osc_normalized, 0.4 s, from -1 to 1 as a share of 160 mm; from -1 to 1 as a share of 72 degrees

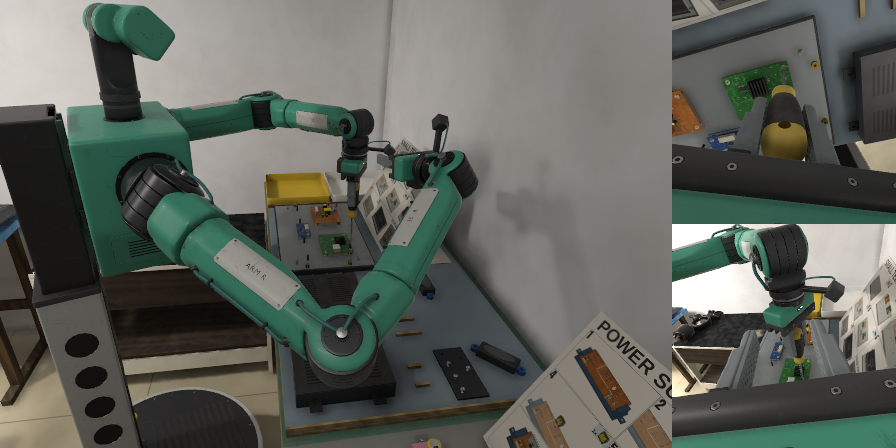R 563 -258 381, 8 99 -14, 100 -8 0, 49. L 583 -67 203, 0 -1 -100, -70 -71 1, 33. Base. Camera -14 -1014 684, 45 78 -45, 87 -49 3

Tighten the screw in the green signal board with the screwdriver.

[0.000, 0.000, 0.000, 0.000, 0.000, 0.000, 0.10, -0.001, 0.009, -0.004, 0.001, 0.003, 0.714, 1.00, 0.000, 0.000, 0.000]
